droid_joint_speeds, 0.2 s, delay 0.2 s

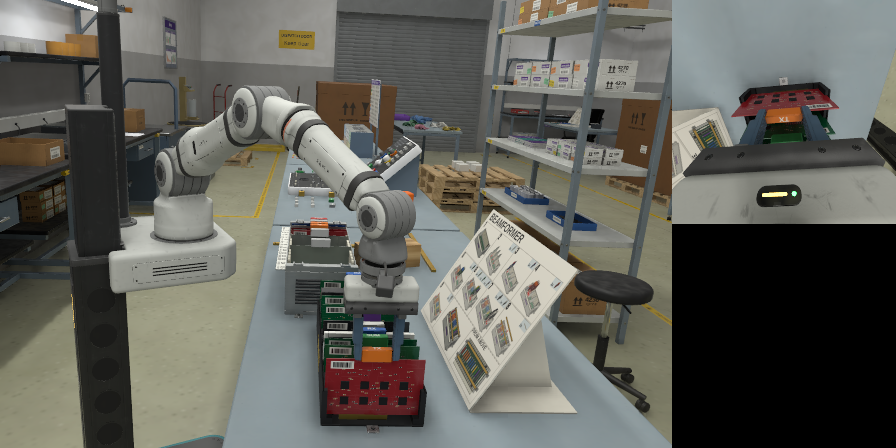R joints 79 59 56 0 65 -144, 201 -701 129, 1 0 -100, -91 42 0, 49. Torso joints 594. Base. Camera -250 -1379 549, 46 85 -26, 88 -46 5

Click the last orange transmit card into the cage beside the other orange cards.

[0.00, -0.16, -0.15, 0.00, 0.30, 0.00, 0.64, 0.000, 0.000, 0.000, 0.00]
